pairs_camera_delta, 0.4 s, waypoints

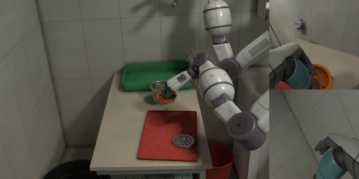R 169 -487 1808, -80 60 -10, -52 -59 61, 119, tips 21 -14 152, 30 130 154, 6 130 155. L 165 28 1703, -28 59 76, 77 -34 54, 0, tips 21 -44 153, 24 -73 155, 9 -56 79. Camera 947, -7 -89 -46

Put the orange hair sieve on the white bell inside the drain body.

R: position x=+0 y=+1 z=+1 rotation rx=-0.1 ry=+0.0 rz=-0.1 thumb thumb_x=+0 thumb_y=+0 thumb_z=+0 | L: position x=-17 y=-85 z=+137 rotation rx=+0.4 ry=+5.7 rz=+3.1 grip=+1 thumb thumb_x=+1 thumb_y=-9 thumb_z=-3 index index_x=+1 index_y=+10 index_z=-3 middle middle_x=+0 middle_y=+1 middle_z=+0
